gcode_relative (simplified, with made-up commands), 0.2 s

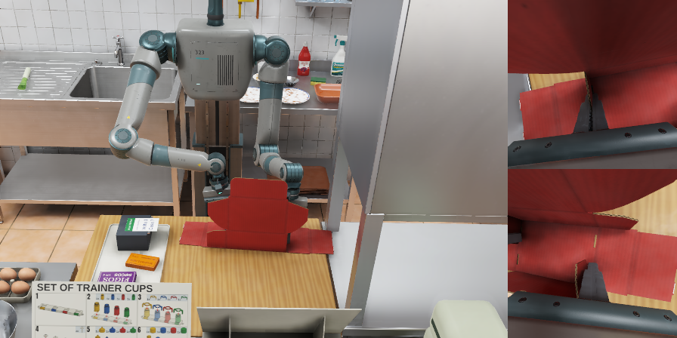R 507 64 24, 20 18 -96, -8 -98 -20, 0. L 570 283 18, 30 -3 -95, -12 -99 0, 3. Base. Camera 2089 95 1264, -85 3 -53, 2 100 3

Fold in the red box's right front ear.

T1 G91 G1 X-7.6 Y23.7 Z-0.5 A0.2 B3.0 C0.7 S0.3
T2 G91 G1 X0.0 Y0.0 Z0.0 A0.0 B0.0 C0.0 S3.1
